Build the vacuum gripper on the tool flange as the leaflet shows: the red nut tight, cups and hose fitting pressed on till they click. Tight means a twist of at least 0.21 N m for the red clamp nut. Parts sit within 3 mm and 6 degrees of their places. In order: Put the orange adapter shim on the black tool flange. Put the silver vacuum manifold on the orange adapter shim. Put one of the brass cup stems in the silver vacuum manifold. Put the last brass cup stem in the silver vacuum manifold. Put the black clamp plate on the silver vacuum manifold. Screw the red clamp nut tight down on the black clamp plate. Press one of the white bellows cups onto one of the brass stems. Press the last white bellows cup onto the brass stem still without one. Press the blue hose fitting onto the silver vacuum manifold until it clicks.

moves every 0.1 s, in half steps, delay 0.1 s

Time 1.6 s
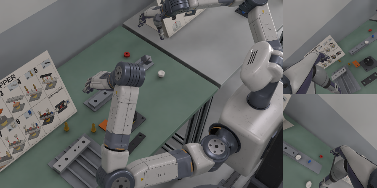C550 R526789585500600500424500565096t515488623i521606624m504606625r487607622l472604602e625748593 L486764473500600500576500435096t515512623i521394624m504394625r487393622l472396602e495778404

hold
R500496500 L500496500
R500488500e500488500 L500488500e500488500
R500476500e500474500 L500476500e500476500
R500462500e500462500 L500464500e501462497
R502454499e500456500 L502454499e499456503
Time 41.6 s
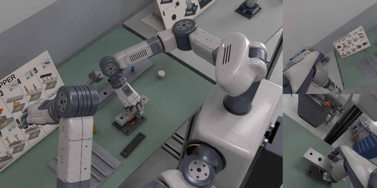C550 R509835517504600504575499434051t515514624i523580625m506580625r490540564l478540559e558767556 L454719408500600500587500451096t515512623i521394624m504394625r487393622l472396602e477733342

R500474500
hold
hold
hold
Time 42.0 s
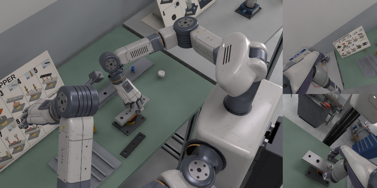C550 R509830517504600504575500434051t515514624i523580625m506580625r490540566l478540559e559764557 L454719408500600500587500451096t515512623i521394624m504394625r487393622l472396602e477733342

Rt500499500i500501500m500499500
Rt500494501i499507501m499489495
Rt500485501i496517501m499471479
Rt500478499i494519499m500466460
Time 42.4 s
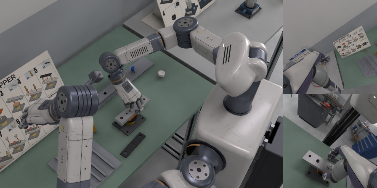C550 R509830517504600504575499434053t515511625i523584626m506574623r490540566l478540559e559764557 L454719408500600500587500451096t515512623i521394624m504394625r487393622l472396602e477733342

Rt500480498i494518497m501476457
Ri495510497m501491474
Rm501500488
Rm500500495
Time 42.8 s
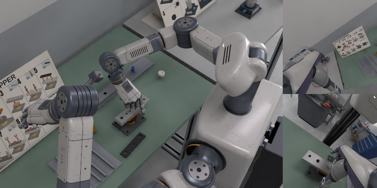C550 R509831517504600504575499434070t515489623i517605624m506544579r490540566l478540559e559764557 L454719408500600500587500451096t515512623i521394624m504394625r487393622l472396602e477733342

hold
hold
hold
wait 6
R491480496502510499500t500504501i500496501
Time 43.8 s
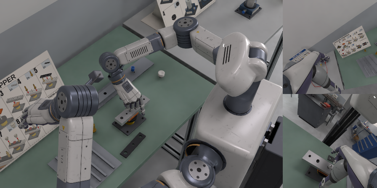C550 R509830517504600504575499434072t515488623i515606624m506544574r490540566l478540559e559764557 L454719408500600500587500451096t515512623i521394624m504394625r487393622l472396602e477733342

R478464491502522499500t500516502i500482502
R451466480503538496500t500516501
R428484470504552494500t500513500i500486500e459494474
R414500463505562493500t500509500i500489500
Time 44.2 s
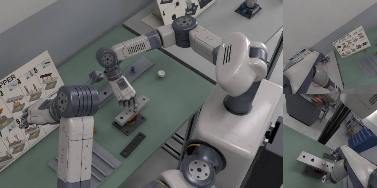C550 R505825516506600504565500424052t515501625i515591626m506544574r490540566l478540559e557763556 L454719408500600500587500451096t515512623i521394624m504394625r487393622l472396602e477733342

R413512466505568493500t500513500i500488500
R416518467504570491500t500514500i500487500
R418522468503570492500i500488500
R416526467501568493500t500509500i500495500e465514462
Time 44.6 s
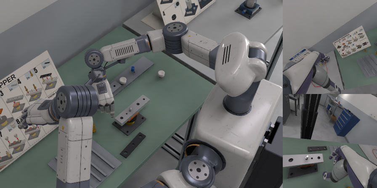C550 R485827508515599503518500402028t515517625i515575625m506543574r490540566l478540559e548765548 L454719408500600500587500451096t515512623i521394624m504394625r487393622l472396602e477733342

R418530468501564493500t500508500i500495500
R434536473500548496500t500502499i500495499
R457538482501532497500t501515496i502480495m500500498r500501498l501500499
R478528491500518500500t500505499i500495499m500500499r500501500l501500500
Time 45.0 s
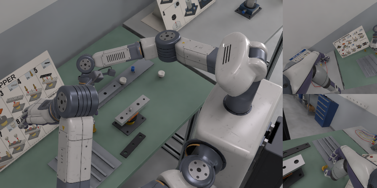C550 R472832502520598496482500402017t515524624i515570625m506543574r490540566l478540559e541768540 L454719408500600500587500451096t515512623i521394624m504394625r487393622l472396602e477733342

Rt501518496i502486496m500500498r500500498l500500499
Rt500494502i499510503m500500501r500500501l500499501
hold
hold
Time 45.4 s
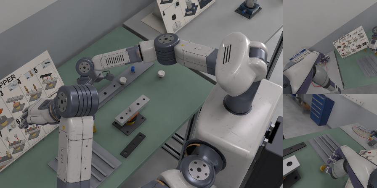C550 R469836501520598494474500403003t516533623i516560624m506543573r490540565l479539559e540770538 L454719408500600500587500451096t515512623i521394624m504394625r487393622l472396602e477733342

R502528499
R504554500500498500500
R509562500
R506548499
